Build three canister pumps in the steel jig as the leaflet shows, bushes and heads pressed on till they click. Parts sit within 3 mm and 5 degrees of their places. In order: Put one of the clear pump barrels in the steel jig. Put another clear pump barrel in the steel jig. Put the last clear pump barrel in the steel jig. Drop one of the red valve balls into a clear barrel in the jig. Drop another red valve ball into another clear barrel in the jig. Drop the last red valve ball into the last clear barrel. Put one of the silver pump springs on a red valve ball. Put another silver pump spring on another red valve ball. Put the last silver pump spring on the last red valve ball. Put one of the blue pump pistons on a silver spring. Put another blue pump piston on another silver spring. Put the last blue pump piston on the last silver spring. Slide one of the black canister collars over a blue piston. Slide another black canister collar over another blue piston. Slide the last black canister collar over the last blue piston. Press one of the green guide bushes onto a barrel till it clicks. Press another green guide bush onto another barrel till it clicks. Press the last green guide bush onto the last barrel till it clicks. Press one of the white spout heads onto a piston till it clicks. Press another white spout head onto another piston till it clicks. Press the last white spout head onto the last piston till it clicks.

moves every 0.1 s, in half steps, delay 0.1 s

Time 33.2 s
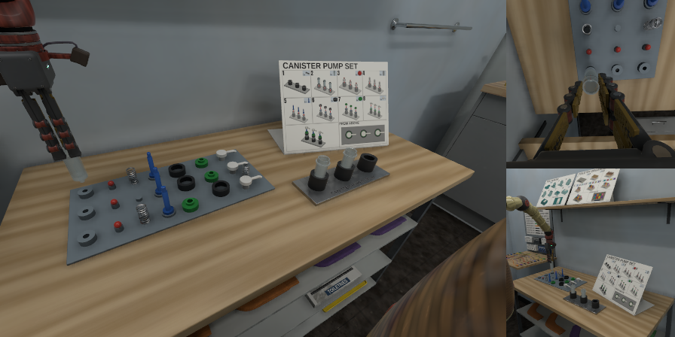C535 R408558353500600501549501413028e475427299

R589440517
R604464521
R612486523
R612492523
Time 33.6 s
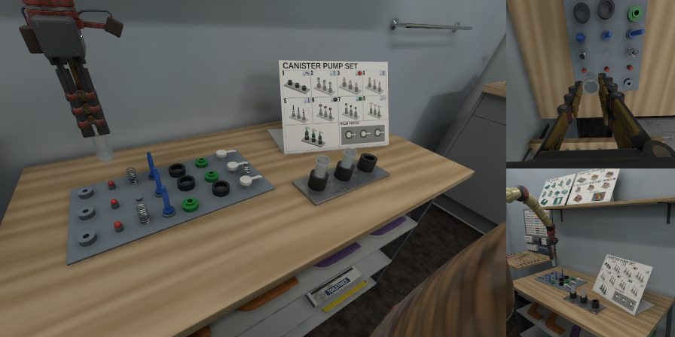C535 R429551358499600500549501413028e486413301

R612494523
R613494521
R611492520
R613494521
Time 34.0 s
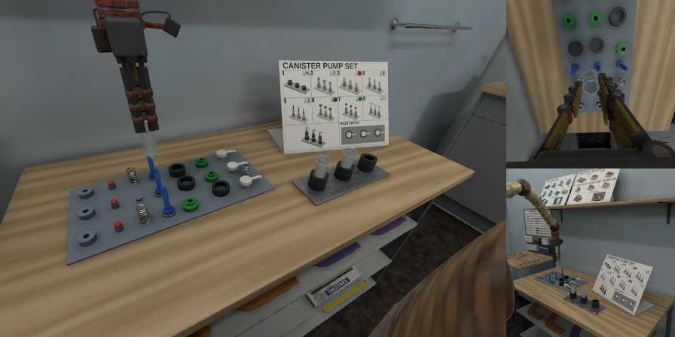C535 R452551363499600500549501413028e498406305

R612492523
R613494521
R610492522
R610492522
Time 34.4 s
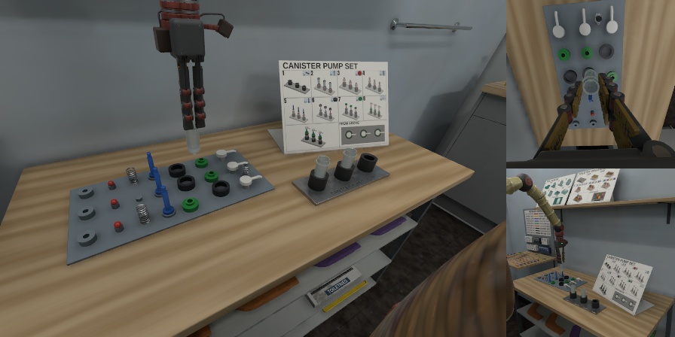C535 R473550368499600500549501413028e510401308

R613494521
R613494521
R612494523
R612494523
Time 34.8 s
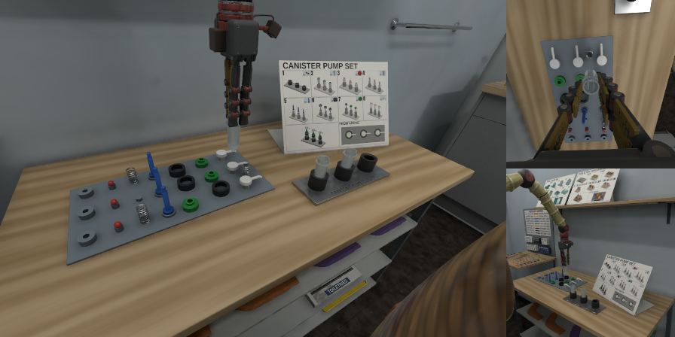C535 R496550373499600500549501413028e523398311

R612494523
R611492520
R611492520
R613494521
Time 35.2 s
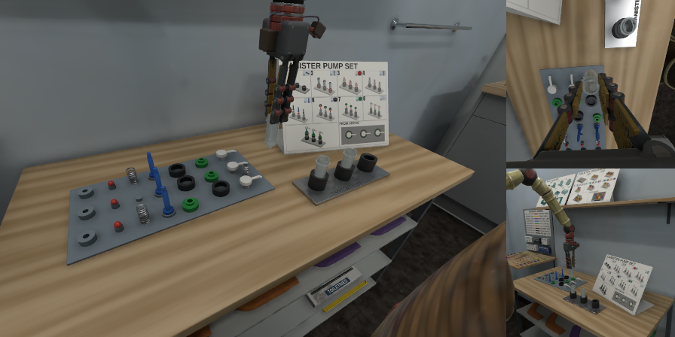C535 R522549378499600500549501413028e536396314

R612494523
R612494523
R610492522
R610494522
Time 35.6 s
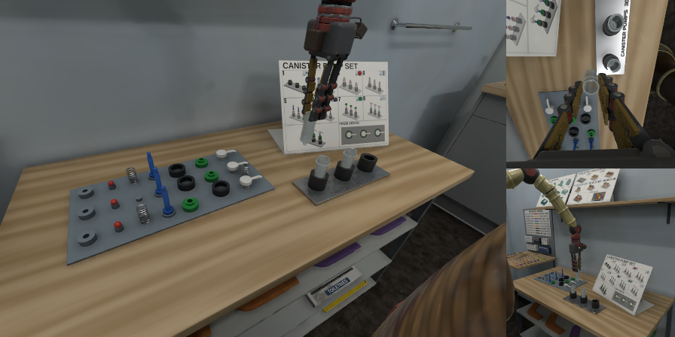C535 R542548383499600500549500413028e549397316

R610494522
R610494522
R609492521
R609494519
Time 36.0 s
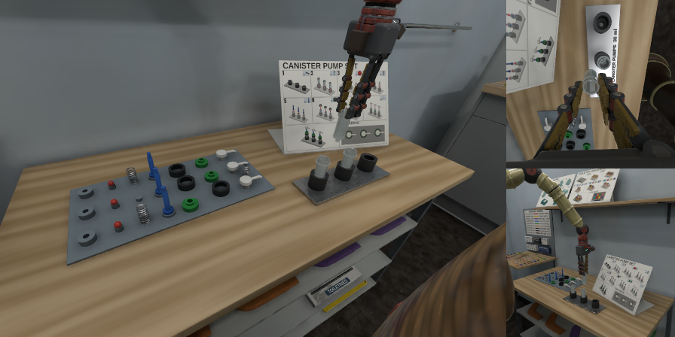C535 R566548388499600500549500413028e562399318

R609498521
R602506521
R582530516
R557550510
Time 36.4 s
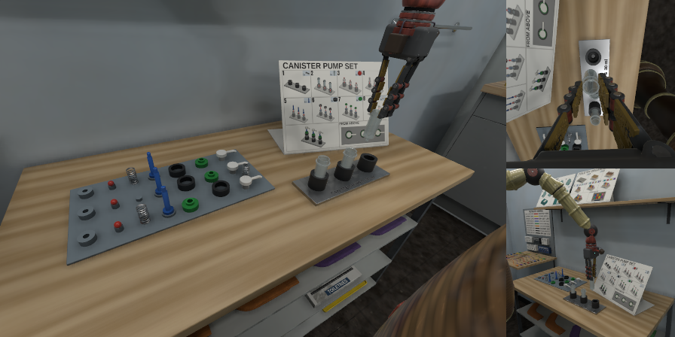C535 R588552393499600500549500413028e573404322

R529552504
R509538500
R499516497
hold
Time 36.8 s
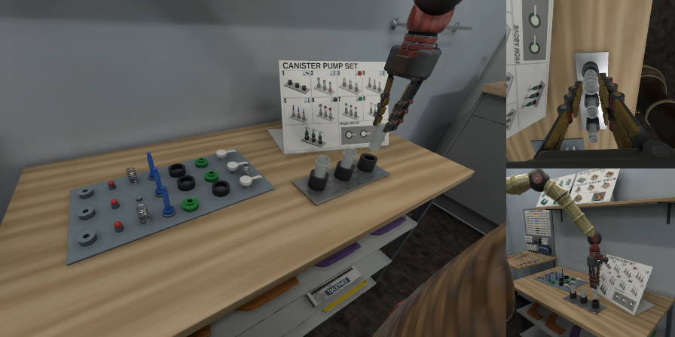C535 R591559394499600500549500413028e576411325

hold
hold
R499498497
hold
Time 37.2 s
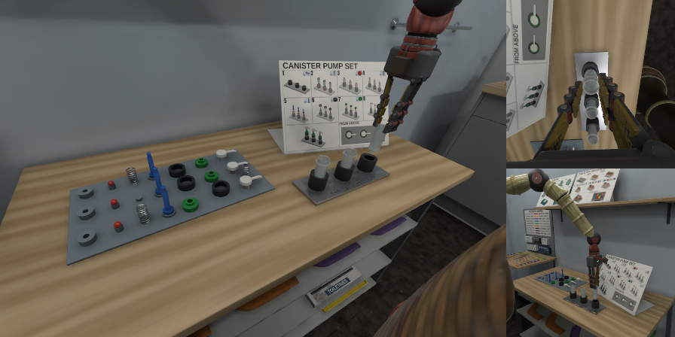C535 R591559394500600500549500413028e576411325

R496498498
R495498498
R495496496
hold
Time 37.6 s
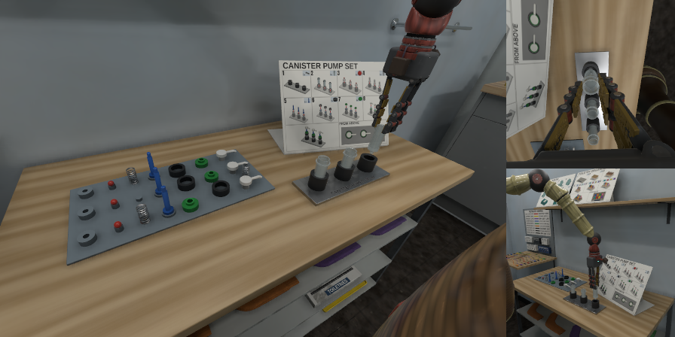C535 R591560394500600500549500413028e576411325

hold
hold
R499508497
R498518499
R497528497
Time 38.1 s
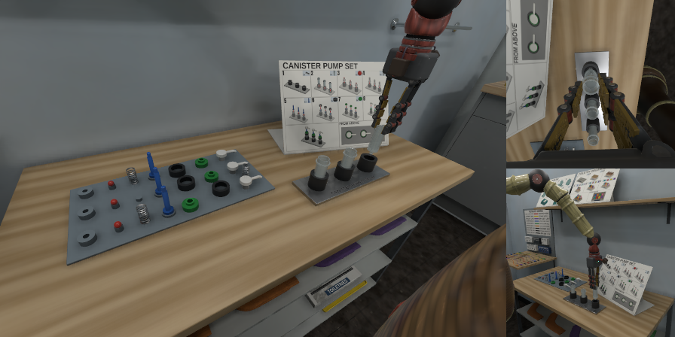C535 R590563394500600500549500413028e576412326

R498530499
R499534497
R499532497
R499526497
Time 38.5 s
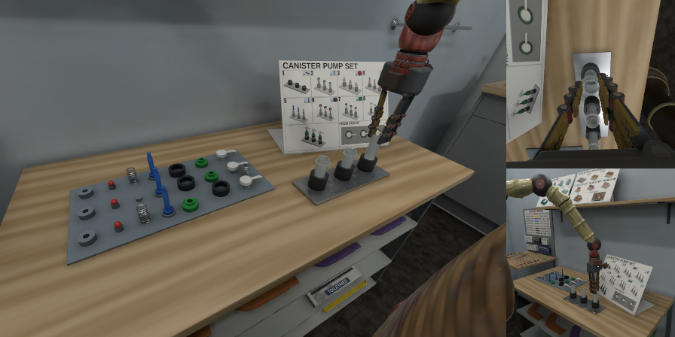C535 R590570394500600500549500413028e576418328

R499520497500500500516
hold
R499500497
hold
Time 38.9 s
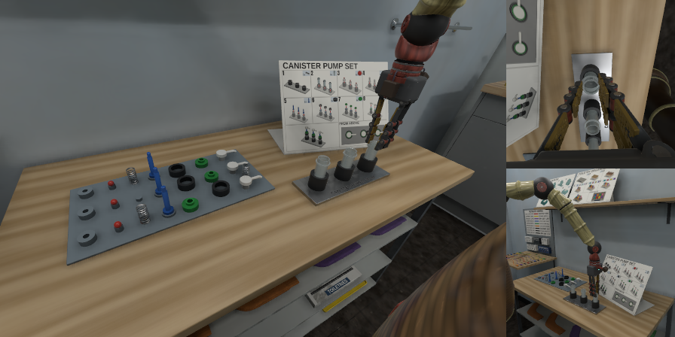C535 R590573394500600500549500413028e577420330

hold
hold
hold
hold
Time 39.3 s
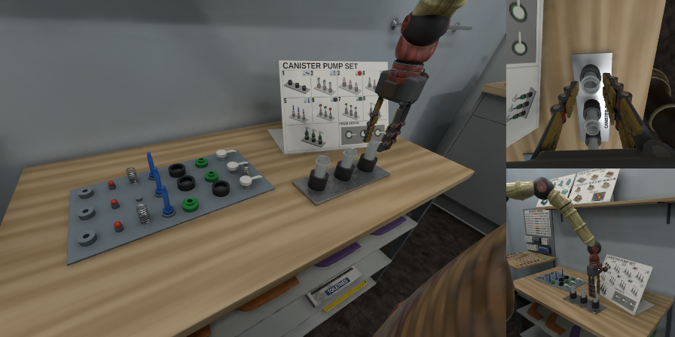C535 R590573394500600500549500413044e577420330

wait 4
R499494497
hold
hold
hold
R499480497
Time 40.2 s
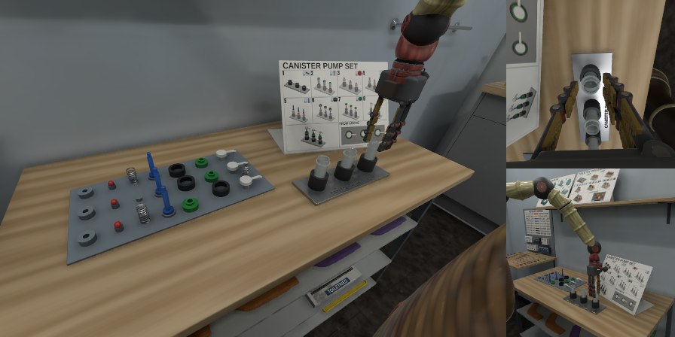C535 R590572394500600500549500413044e577420330

R495466496
R478454490
R455456478500500500484
R427472468
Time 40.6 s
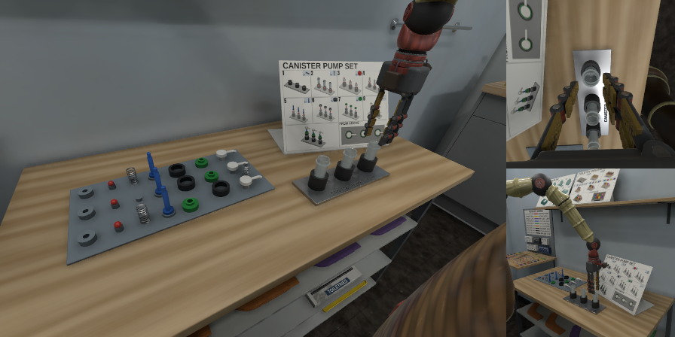C535 R584564391500600500549500413044e574413326

R405492458
R392504453
R393502455
R394502454
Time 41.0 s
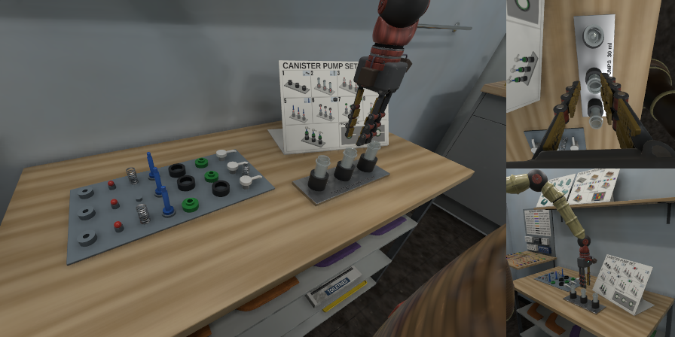C535 R563565382500600500549500413028e561408324

R395500452
R395502452
R394502454
R392504453
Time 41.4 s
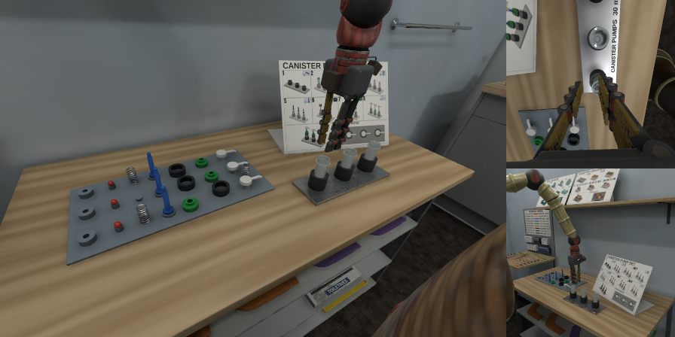C535 R543566373500600500549500413028e548405320

R391502455
R394500454
R394502454
R394502454
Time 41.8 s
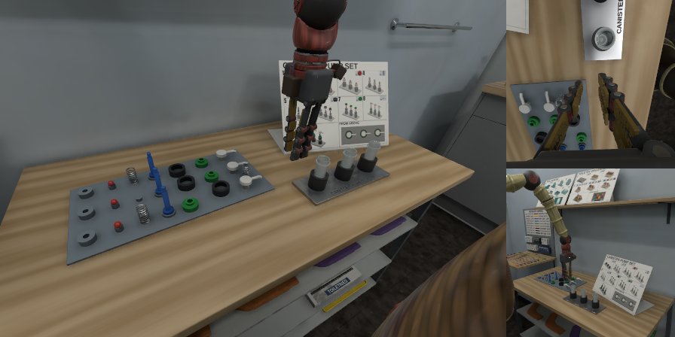C535 R518567363501600500549500413028e534404316

R394502454
R395500456
R395502456
R395502456
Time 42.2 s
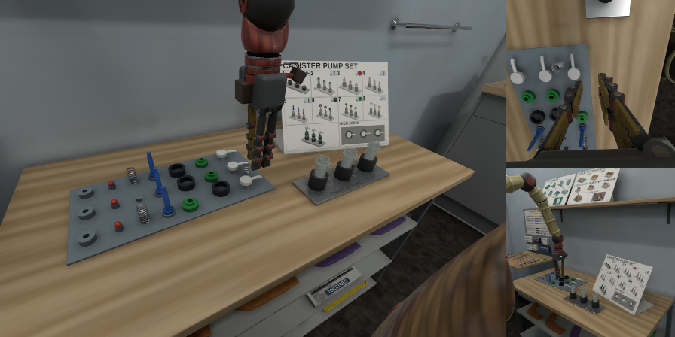C535 R495568353501600500549500413028e519405311

R396502454
R395500456
R396500454
R395500456
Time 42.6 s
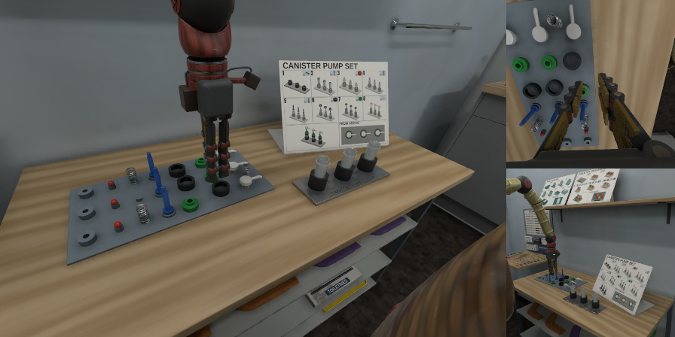C535 R473569343501600500549500413028e505406304

R395502456
R395502456
R396502454
R397504457
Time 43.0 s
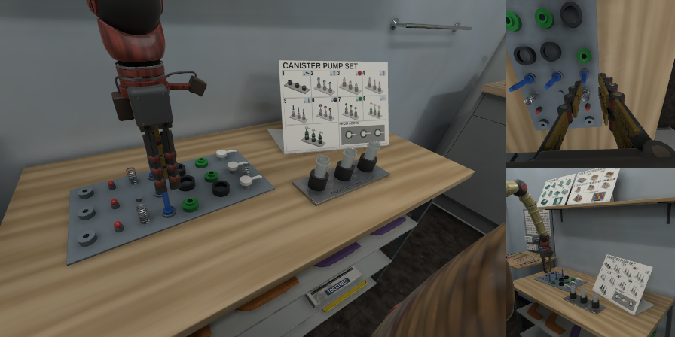C535 R453570335501600500549500413028e492410297

R401512457
R418536464
R441556474
R471556487
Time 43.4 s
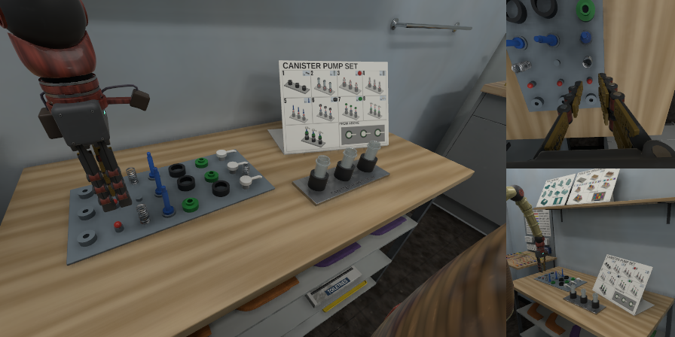C535 R436578327501600500549499413028e481419293

R490538498
R500518500501500503500
hold
hold
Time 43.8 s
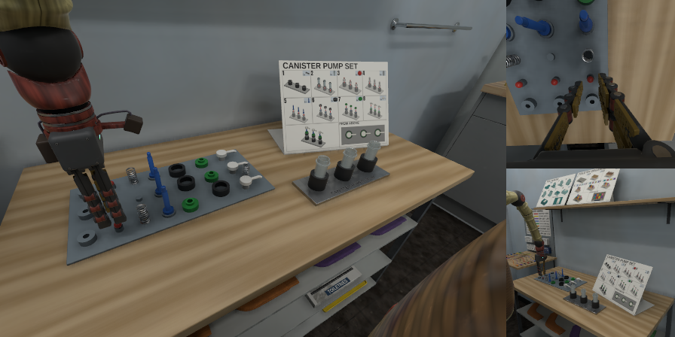C535 R434583327500600500549500413028e479424293

hold
hold
hold
R505496502
hold
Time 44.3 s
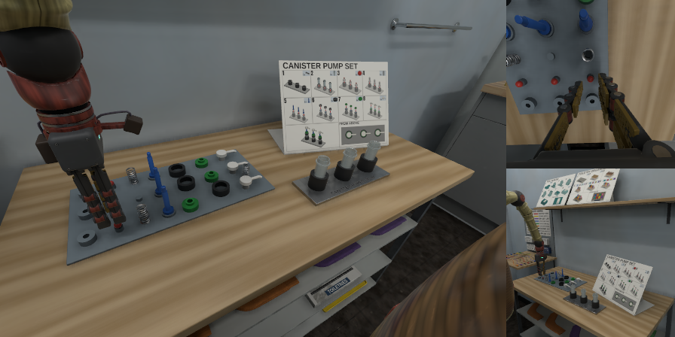C535 R434583327500600500549500413028e479424293

R506496501
hold
hold
hold
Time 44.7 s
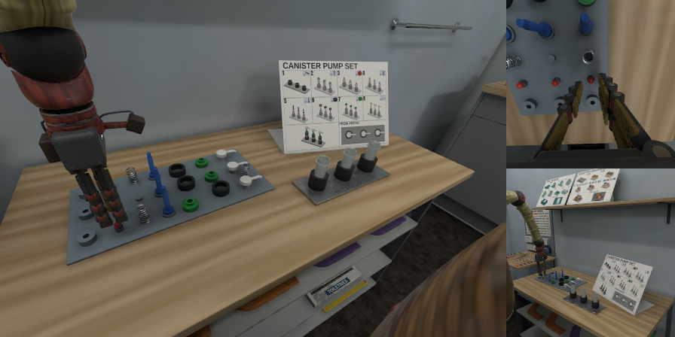C535 R435583327500600500549500413028e479424294

R503512499
R503526499
R503534499
R502530501
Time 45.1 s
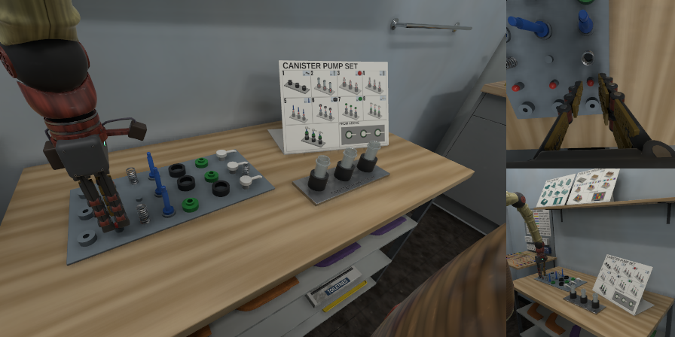C535 R435588327500600500549500413028e478428295

R503518499
hold
hold
R503494497500500500481
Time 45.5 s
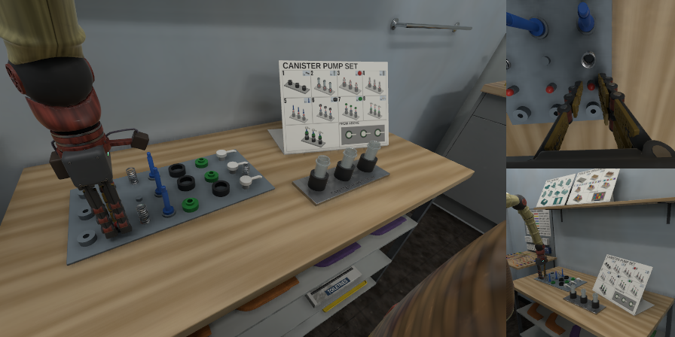C535 R435591327500600500549500413028e477430295

R503496499
hold
hold
hold
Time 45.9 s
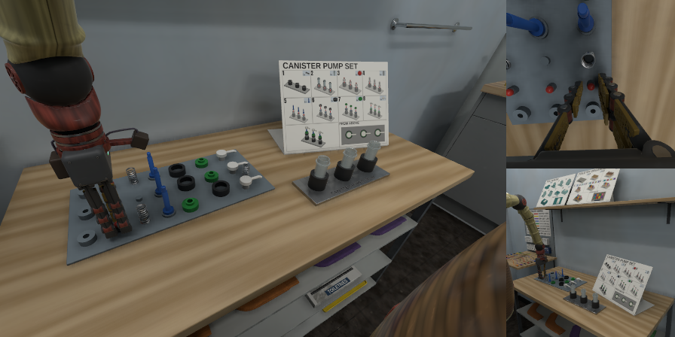C535 R435591327500600500549500413024e477430295

hold
hold
hold
R503494499
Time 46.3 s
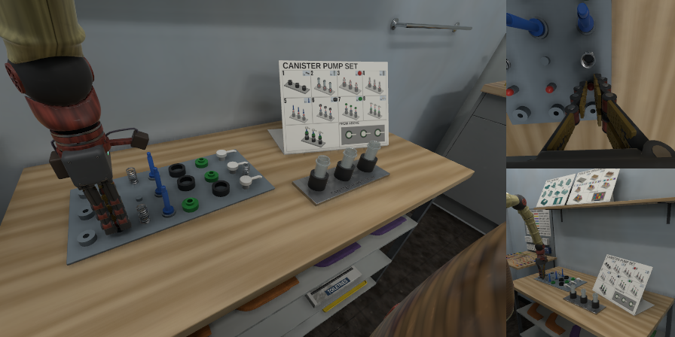C535 R435591327500600500549500413012e477430295

R503482499
R504464500
R514438502
R530418507
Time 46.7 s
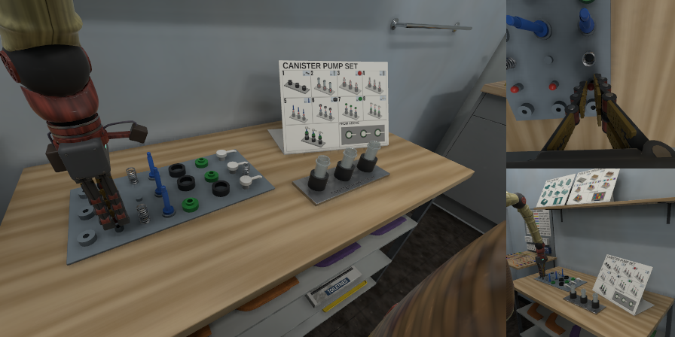C535 R436585328500600500549500413012e479424294

R554418517
R580434526
R597460532
R604478537
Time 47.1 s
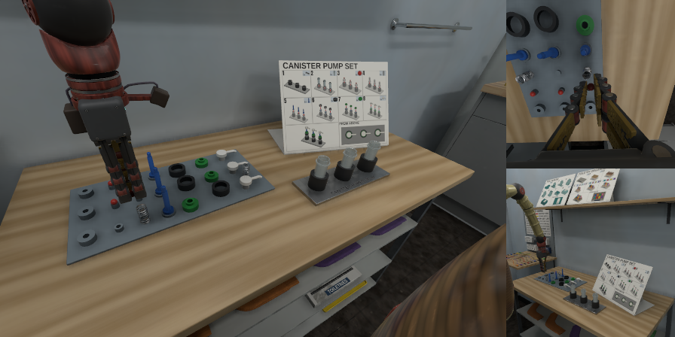C535 R450571333499600500549501413012e490411296

R606488538
R606488538
R607488536
R607490536
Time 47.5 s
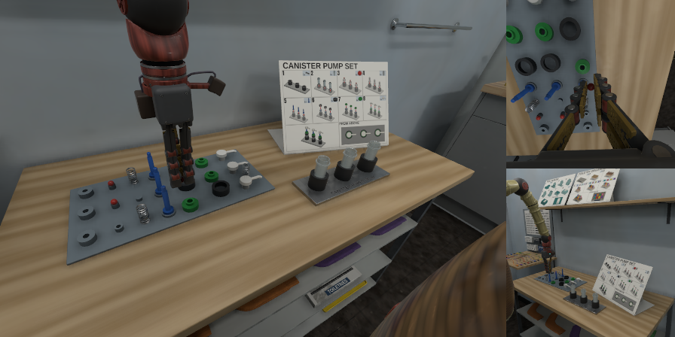C535 R474569342499600500549500413012e503407302

R606488538
R607490536
R606488538
R607490536
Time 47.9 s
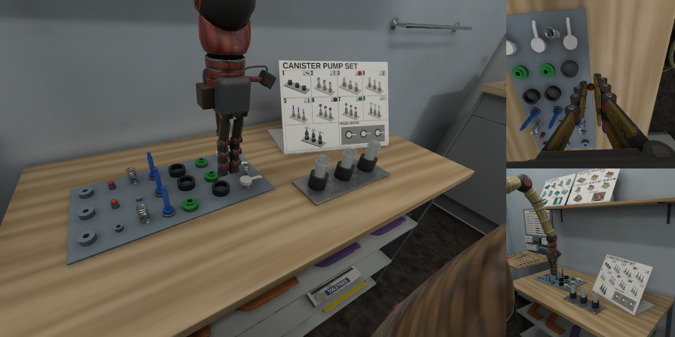C535 R493567349499600500549500413012e516404308

R606488538
R608490538
R608490538
R608488538
